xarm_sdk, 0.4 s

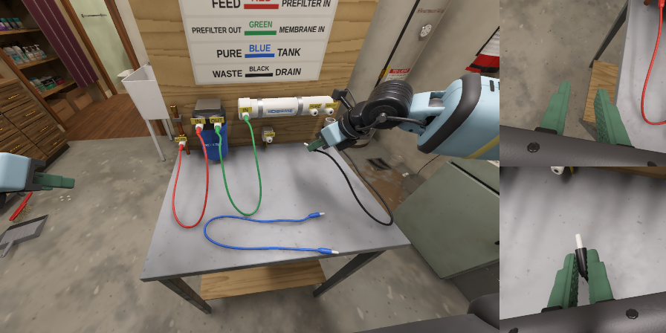R 603 -254 139, 51 27 -82, 46 -89 -1, 12. L 467 335 201, 58 1 -82, 0 -100 -1, 28. Base. Head -7 43. Camera 213 -10 443, 73 -9 -68, -12 -99 0
right.set_servo_cartesian([602.8, -254.5, 139.4, -179.4, -35.2, 27.1])
right.set_gripper_position(90)
left.set_servo_cartesian([466.6, 335.5, 201.0, -179.4, -35.2, -0.2])
left.set_gripper_position(214)
base.move(0.0, 0.0, 0.0)
head.move(-6.8, 43.1)

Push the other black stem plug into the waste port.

right.set_servo_cartesian([627.1, -306.4, 173.5, -179.6, -35.1, 11.2])
right.set_gripper_position(4)
left.set_servo_cartesian([466.6, 335.6, 201.1, -179.4, -35.2, -0.2])
base.move(0.2, 0.0, 0.0)
head.move(-6.7, 43.1)
